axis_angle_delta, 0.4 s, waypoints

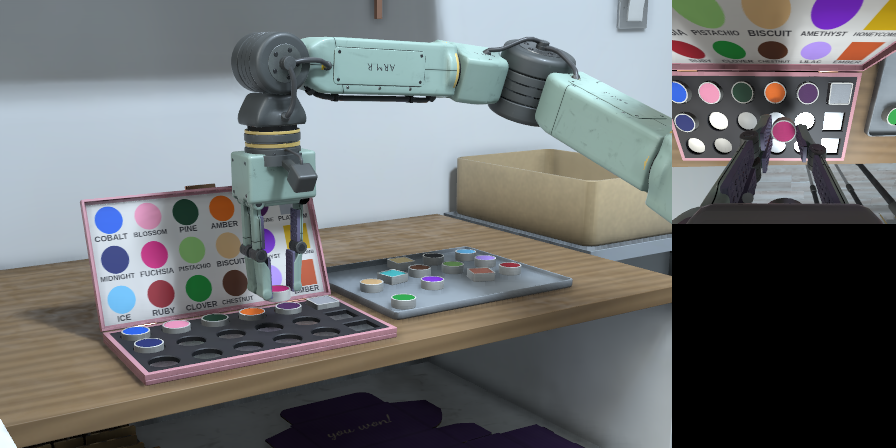R 597 337 69, 0 -1 -100, -3 -100 1, 30. Base. Camera -332 812 345, 84 -50 -20, -52 -86 -1

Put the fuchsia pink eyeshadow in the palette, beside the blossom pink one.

position: 0.0 9.3 -0.8; rotation: 0.78 -0.62 -0.01 0.5; gripper: 2.7
base: 0.0 0.0 0.0
